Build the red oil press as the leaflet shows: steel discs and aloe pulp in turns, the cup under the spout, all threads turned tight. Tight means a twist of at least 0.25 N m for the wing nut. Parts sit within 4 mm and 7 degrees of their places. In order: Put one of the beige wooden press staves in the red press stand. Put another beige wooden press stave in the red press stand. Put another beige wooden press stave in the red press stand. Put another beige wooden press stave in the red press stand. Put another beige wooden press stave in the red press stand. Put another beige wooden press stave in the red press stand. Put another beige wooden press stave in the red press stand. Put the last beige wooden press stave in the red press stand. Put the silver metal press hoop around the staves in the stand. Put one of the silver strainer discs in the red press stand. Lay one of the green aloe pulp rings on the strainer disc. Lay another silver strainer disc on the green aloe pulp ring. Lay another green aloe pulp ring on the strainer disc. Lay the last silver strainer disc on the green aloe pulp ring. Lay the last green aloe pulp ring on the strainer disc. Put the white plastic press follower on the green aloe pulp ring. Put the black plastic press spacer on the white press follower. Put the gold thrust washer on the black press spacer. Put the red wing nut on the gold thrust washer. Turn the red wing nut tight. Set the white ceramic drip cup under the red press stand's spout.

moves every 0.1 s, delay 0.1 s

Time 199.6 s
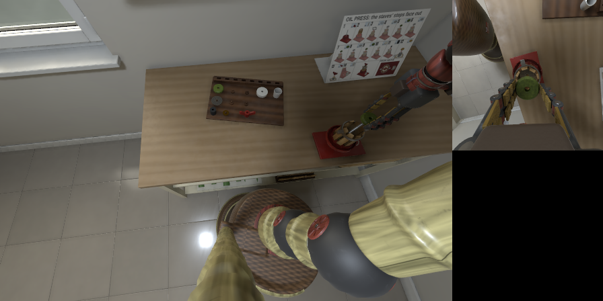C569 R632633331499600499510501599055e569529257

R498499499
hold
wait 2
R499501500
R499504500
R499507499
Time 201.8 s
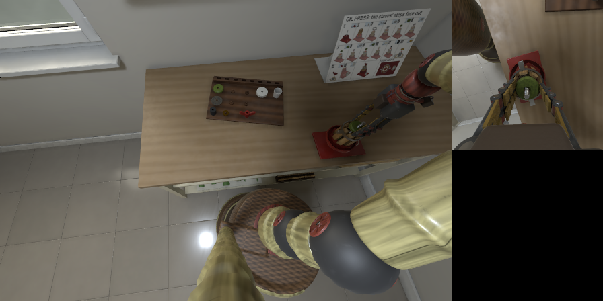C569 R632648331499600499510501599055e572531261

hold
hold
hold
hold
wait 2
R499494499
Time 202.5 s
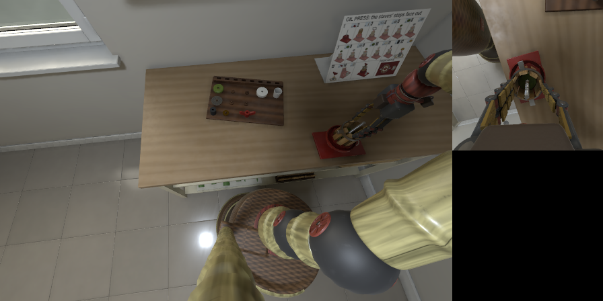C569 R632648331499600499510501599067e572531261

R499488499500500499503
R496481501500501499500
R490479503500502500500
R479486508500503500500
R469496512500505500500
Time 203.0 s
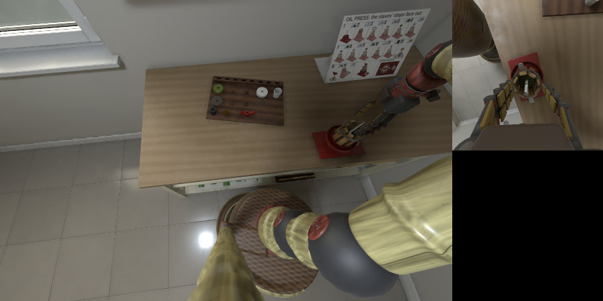C569 R628641333500600499513501599070e569530259

R458505517500508500500
R450508521501509501500
R444510523501510501500
R441511523500511501500
R441512523500511501500
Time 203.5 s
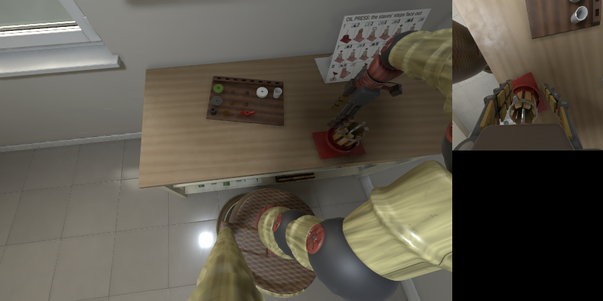C569 R603646344500600499529501596070e563530260

R441513523500511501500
R442512523501511501500
R441511524501510501500
R441511524501510501500
R442512524501511501500
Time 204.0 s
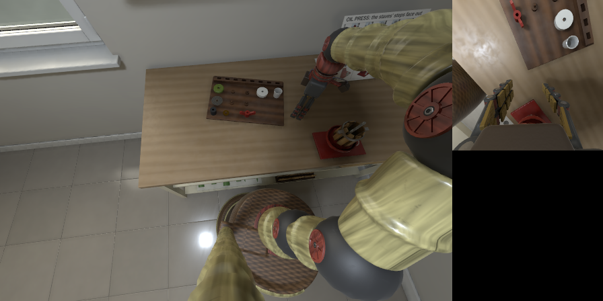C569 R573652357501600499546500589070e557532268

R443512524501511502500
R442512523500511502500
R442512523500511501500
R442512523500510501500
R443512524501510501500
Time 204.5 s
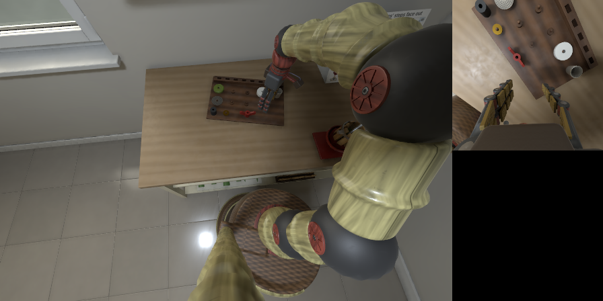C569 R543659369501600499563500578070e549536280

R443512524501511502500
R443512524501511502500
R442511523501511501500
R442511523501511501500
R443511524501510501500
